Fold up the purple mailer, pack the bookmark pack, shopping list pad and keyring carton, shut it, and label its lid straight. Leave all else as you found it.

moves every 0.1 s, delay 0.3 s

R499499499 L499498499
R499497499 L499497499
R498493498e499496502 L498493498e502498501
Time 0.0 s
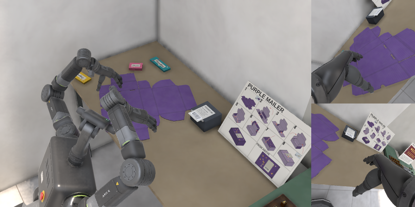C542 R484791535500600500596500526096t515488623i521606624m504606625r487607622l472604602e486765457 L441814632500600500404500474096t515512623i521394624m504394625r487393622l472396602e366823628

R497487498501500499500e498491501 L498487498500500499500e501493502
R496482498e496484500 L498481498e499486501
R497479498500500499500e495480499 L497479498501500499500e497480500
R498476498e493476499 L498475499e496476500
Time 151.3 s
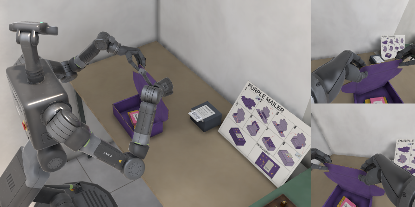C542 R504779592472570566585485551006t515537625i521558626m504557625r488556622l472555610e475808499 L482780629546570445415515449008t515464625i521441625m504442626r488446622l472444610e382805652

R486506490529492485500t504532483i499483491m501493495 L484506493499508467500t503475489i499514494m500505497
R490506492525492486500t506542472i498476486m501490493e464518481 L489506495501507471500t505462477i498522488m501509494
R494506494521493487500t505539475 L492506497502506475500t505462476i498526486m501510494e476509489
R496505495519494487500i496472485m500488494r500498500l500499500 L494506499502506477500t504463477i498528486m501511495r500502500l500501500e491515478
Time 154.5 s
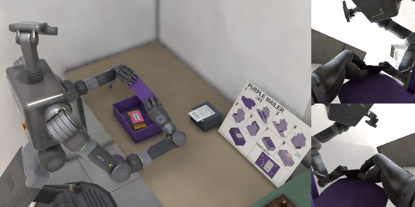C542 R493798585469499595446418482001t518540625i522557626m506555625r487552622l472552610e461820504 L471798623570500429541582540001t517459624i521441626m505444625r487447622l472448610e385821631

R510492472499514494500t498483500i499514499m499515500r500517500l500515500 L480492523506485498500t499517501i500484499m499483501r500482500l499482500
R512500471496516484500t498483500i500515500m498516500r500517500l500517500 L480500524516484496500t499517501i500481498m499484501l500483500
R512508474493516477500i500509500m499510500l500512500 L482508523523484496500i500489499m499492500r500489500l501488500
R512512476491516474500i500503500l500509499 L484512522526484496500i500499501l501493499
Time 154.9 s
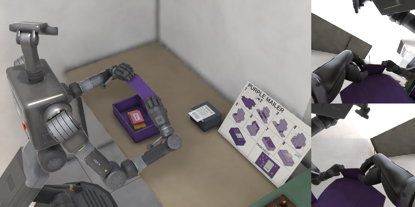C542 R495794580477500597458410490016t517533624i522565626m506563625r488561622l472561610e455824497 L468795626576500434528590533017t516467624i521434625m505436625r488439622l472438610e377824629

R512512477491516474500 L485512522527484496500i500504502
R512513478491516475500e493496470 L486512521527484496500i500504501
R513513481490515475500 L490513520528485497500
R514512487488511475500 L496513518528489499500e482492513
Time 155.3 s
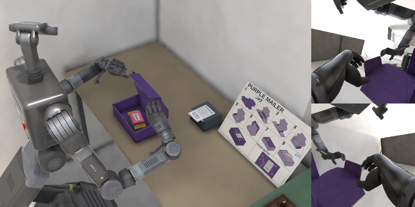C542 R501797570502511599434425509047t515516624i521578625m505578625r488578622l472579610e454823486 L461797637589511456522575562048t515483625i521418625m504422625r488423622l473421610e365824633

R516511496485506475500 L504512516529494501500
R517511505482500475500 L512511514530500504500
R519511511480497476500 L518511511530503506500
R519511514479496477500 L522510510530505507500
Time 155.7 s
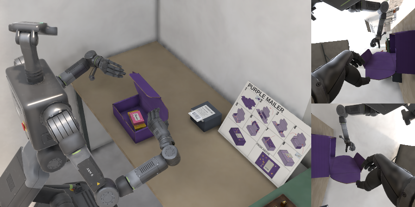C542 R507803562527520594417455533047t515515624i521578625m505578625r488578622l472581609e452821475 L457803646596520481509544589047t515484625i521422626m504422625r488422622l473420609e356822636

R516508512482496480500 L520509508526504506500
R509504506490497489500 L510504505515502504500
hold
hold
